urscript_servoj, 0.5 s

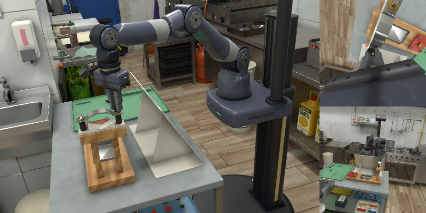R joints -26 57 26 0 96 -12, 628 273 1145, 0 0 -100, 61 -79 0, 16. Torso joints 585. Base. Camera 700 1166 1556, -21 -88 -43, -96 27 -8
servoj([-0.4454, 1.0035, 0.4549, 0.0049, 1.6830, -0.2070])
rq_move(218)
set_torso([0.585])
set_base([0.000, 0.000, 0.0000])

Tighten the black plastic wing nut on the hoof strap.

servoj([-0.4442, 1.0009, 0.4575, 0.0054, 1.6821, 0.1994])
rq_move(255)
set_base([0.000, 0.000, -0.0001])
